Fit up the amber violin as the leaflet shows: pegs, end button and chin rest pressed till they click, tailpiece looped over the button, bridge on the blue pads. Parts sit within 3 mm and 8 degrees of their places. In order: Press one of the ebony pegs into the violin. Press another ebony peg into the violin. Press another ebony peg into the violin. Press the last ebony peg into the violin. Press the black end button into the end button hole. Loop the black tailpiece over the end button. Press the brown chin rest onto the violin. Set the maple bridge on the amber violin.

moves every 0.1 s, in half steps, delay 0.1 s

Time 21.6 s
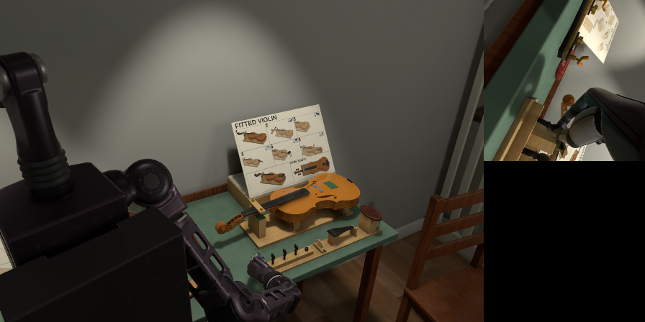C529 R514713472519528594404487524000t512532605i513547607m505537558r492533553l482532548e493661387

R497496501
R497494501
R497488501m500500499r500501499l500501499
R496482500
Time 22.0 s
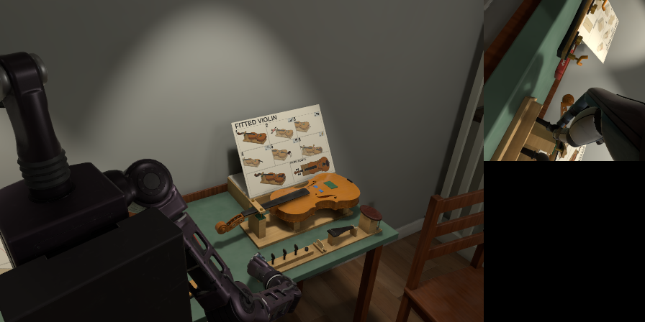C529 R514712472520528594404487524000t513532605i514547606m505537557r492533551l483533546e493661386

R496472500
R496462503501500498500
R495450511503504495500r500501499l500501499
R488440523508510488500
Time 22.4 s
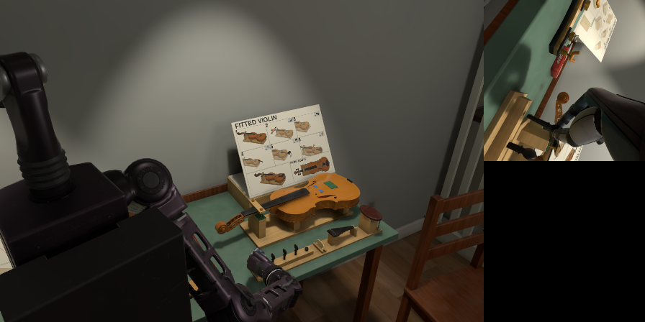C529 R513703474522527594404489526000t513531605i514546606m505537556r492534550l482534545e494658381

R482436540513518482500
R478434558518526473500
R474430572522530469500
R471430577524534465500
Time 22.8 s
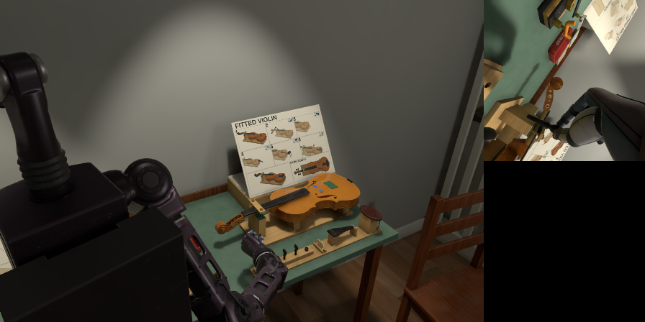C529 R510691483538513591408500539000t513531605i514546606m505537556r492535550l482534545e489661378

R472430580524536465500
R472430580525536463500
R472430580525536463500
R472432580525536463500
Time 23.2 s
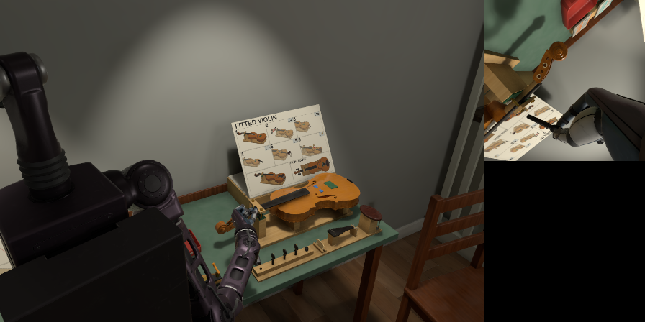C529 R506675501562483577424514564000t513531605i514546606m505537556r492535550l482534545e479669387

R470434583522536464500
R468438582515534465500t502509497
R462442586503532466500
R453450586490532466500
